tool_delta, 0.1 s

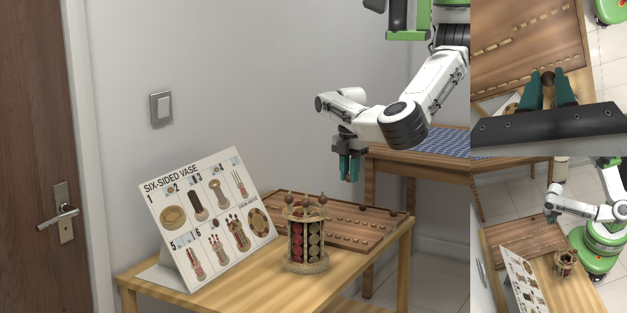R 311 589 1765, 0 100 0, 72 0 -69, 23. Base. Camera 774, -1 28 96, 100 3 0

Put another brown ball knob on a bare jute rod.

R454505473500500490497 B500500500
